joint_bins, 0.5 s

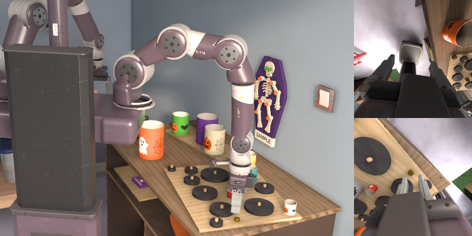R joints 99 53 31 92 1 4 -1, 6 -529 64, 0 1 -100, -99 16 0, 30. L joints -25 28 18 101 0 33 25, 413 21 274, 0 0 -100, 0 -100 0, 94. Torso joints 838. Base. Camera -1300 -417 807, 94 6 -33, 8 -100 3

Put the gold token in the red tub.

129 134 128 122 129 128 128 81 128 128 128 128 128 128 128 255 128 128 128 128
